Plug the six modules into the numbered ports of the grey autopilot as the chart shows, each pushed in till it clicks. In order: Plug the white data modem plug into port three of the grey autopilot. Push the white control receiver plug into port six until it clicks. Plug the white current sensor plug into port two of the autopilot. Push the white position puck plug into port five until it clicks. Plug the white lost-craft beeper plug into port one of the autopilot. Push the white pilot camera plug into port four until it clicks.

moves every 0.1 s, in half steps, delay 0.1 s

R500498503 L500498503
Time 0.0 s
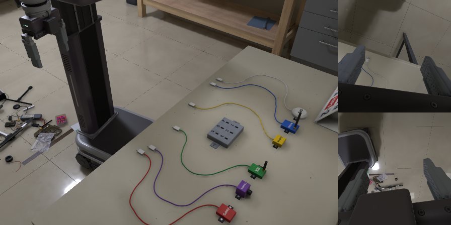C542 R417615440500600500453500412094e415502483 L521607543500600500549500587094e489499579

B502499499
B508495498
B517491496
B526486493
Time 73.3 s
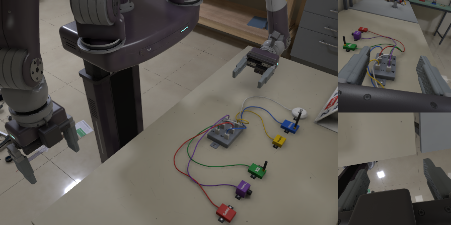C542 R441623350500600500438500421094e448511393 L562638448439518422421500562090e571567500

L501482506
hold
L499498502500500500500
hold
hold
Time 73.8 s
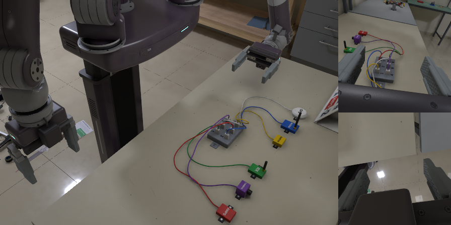C542 R441623350500600500438500421094e448511393 L562635449439517423422500562094e570563501

L499500502
hold
hold
hold
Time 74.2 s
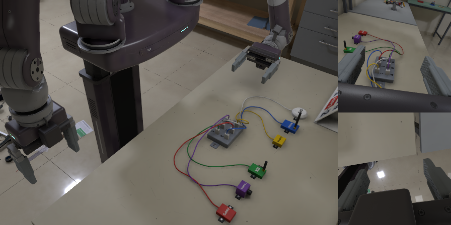C542 R441623350500600500438500421094e448511393 L562635449439517423422500562094e570563501

hold
hold
hold
hold
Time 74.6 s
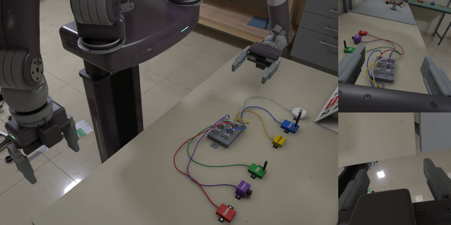C542 R441623350500600500438500421094e448511393 L562635449439517423422500562094e570563501

hold
hold
hold
hold
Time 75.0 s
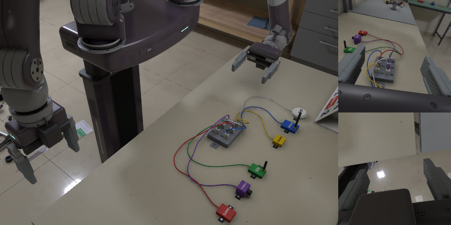C542 R441623350500600500438500421094e448511393 L562635449439517423422500562094e570563501

done
